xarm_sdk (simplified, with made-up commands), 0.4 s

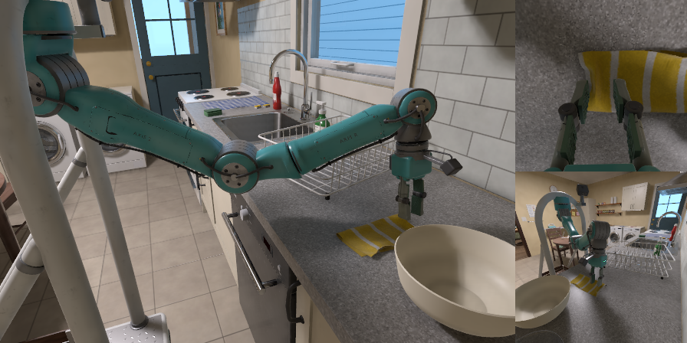R 1017 -350 961, 2 -17 -98, -99 -10 0, 28. Camera 499 -804 1339, 29 87 -41, 94 -34 -4
arm.set_servo_cartesian([1017.0, -350.1, 961.4, 180.0, -10.1, -84.0])
arm.set_gripper_position(252)

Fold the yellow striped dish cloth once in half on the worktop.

arm.set_servo_cartesian([1017.2, -350.3, 966.7, 180.0, -10.1, -84.1])
